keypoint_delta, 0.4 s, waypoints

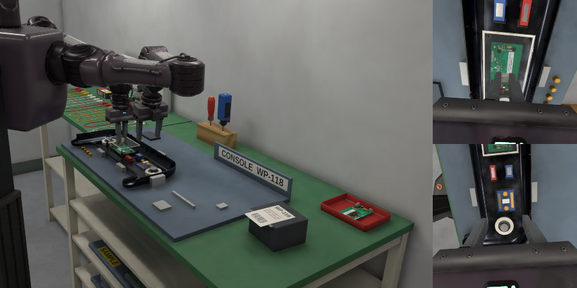R -214 520 1486, -10 98 14, 80 0 61, 62. L -340 591 1654, 0 100 0, -80 0 -60, 13. Base. Camera 664, 1 34 94, 100 -4 0

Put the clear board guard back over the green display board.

R500500500 L499503502511500507491499491 B500500500
